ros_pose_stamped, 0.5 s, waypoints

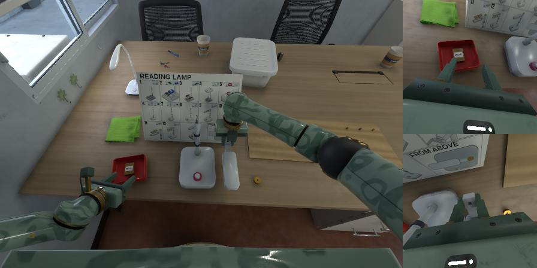R 505 -108 92, 1 1 -100, -1 -100 -1, 25. L 354 269 102, 75 -15 -64, -19 -98 1, 58. Base. Head 0 54. Camera 118 -1 680, 59 0 -81, 0 -100 0
right_pose: {position: {x: 0.5052, y: -0.1078, z: 0.0917}, orientation: {x: -1.000, y: 0.004, z: -0.005, w: 0.003}}
right_gripper: {position: 0.0249}
left_pose: {position: {x: 0.3541, y: 0.2692, z: 0.1015}, orientation: {x: 0.902, y: -0.087, z: 0.420, w: 0.044}}
left_gripper: {position: 0.0584}
base: {forward: 0.0000, left: 0.0000, turn_left: 0.000}
head: {pan: -0.004, tilt: 0.940}

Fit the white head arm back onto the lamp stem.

right_pose: {position: {x: 0.4824, y: -0.0525, z: 0.2727}, orientation: {x: -1.000, y: 0.000, z: -0.001, w: 0.002}}
right_gripper: {position: 0.0001}
left_pose: {position: {x: 0.3541, y: 0.2696, z: 0.1014}, orientation: {x: 0.902, y: -0.087, z: 0.420, w: 0.044}}
head: {pan: -0.002, tilt: 0.938}
